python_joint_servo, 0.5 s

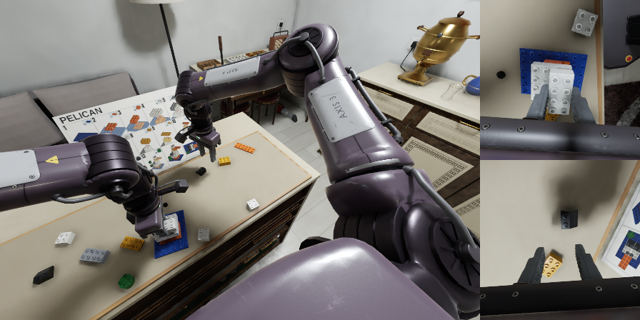R joints 113 25 -131 77 -65 27 -151, 585 -210 93, 0 0 -100, 93 36 0, 44. L joints 116 14 -115 110 -64 17 -101, 406 19 96, 0 1 -100, -97 25 0, 31. Torso joints 710. Base. Camera 123 -47 581, 56 -38 -73, -56 -83 0
right.servo_j([1.981, 0.434, -2.285, 1.335, -1.128, 0.474, -2.631])
right.gripper.move(0.044)
left.servo_j([2.020, 0.247, -2.015, 1.913, -1.125, 0.300, -1.756])
left.gripper.move(0.031)
torso.move(0.710)
base.move(0.000, 0.000, 0.000)

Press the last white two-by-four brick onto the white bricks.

left.servo_j([2.014, 0.246, -2.017, 1.916, -1.116, 0.288, -1.762])
left.gripper.move(0.000)
